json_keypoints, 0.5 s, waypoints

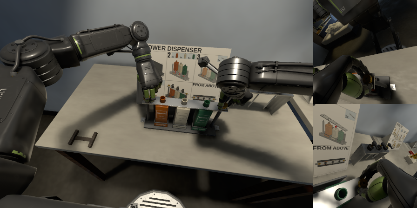R 458 -205 172, 1 1 -100, 66 -75 0, 20, tips 15 29 125, 24 64 126, 6 64 125, -10 43 56, -22 42 51. L 463 89 173, 0 -1 -100, 87 49 0, 20, tips 17 -29 124, 23 -65 125, 6 -62 125, -10 -43 56, -22 -41 51. Base. Head 7 50. Camera 100 7 570, 64 8 -77, 12 -99 0
{"right": {"points": [457.0, -206.4, 291.6, 444.7, -190.0, 171.7, 471.0, -220.2, 171.5], "thumb": [15.0, 29.1, 124.5], "index": [23.8, 64.3, 126.0], "middle": [6.0, 63.8, 124.8], "ring": [-9.8, 42.7, 55.7], "little": [-21.8, 41.7, 51.0]}, "left": {"points": [462.4, 90.5, 292.6, 480.1, 99.0, 172.6, 445.5, 79.5, 172.6], "thumb": [17.3, -28.6, 124.0], "index": [23.5, -64.8, 125.3], "middle": [5.5, -61.9, 125.4], "ring": [-10.1, -42.6, 55.8], "little": [-21.8, -41.5, 50.8]}, "base": [0.0, 0.0, 0.000], "head": [0.122, 0.873]}

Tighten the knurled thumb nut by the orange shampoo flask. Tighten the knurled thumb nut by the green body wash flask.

{"right": {"points": [459.2, -201.7, 292.2, 436.0, -188.5, 172.2, 481.4, -215.6, 172.1], "thumb": [14.9, 23.5, 124.5], "index": [23.9, 70.2, 125.8], "middle": [6.0, 71.0, 125.9], "ring": [-9.8, 40.3, 62.2], "little": [-21.8, 40.8, 54.0]}, "left": {"points": [462.3, 93.0, 293.2, 480.8, 112.2, 173.1, 444.8, 72.4, 173.2], "thumb": [15.4, -22.9, 124.0], "index": [23.7, -71.6, 125.6], "middle": [6.1, -72.0, 125.4], "ring": [-10.1, -40.2, 62.2], "little": [-20.9, -39.3, 56.0]}, "base": [0.2, 0.0, 0.000], "head": [0.117, 0.872]}
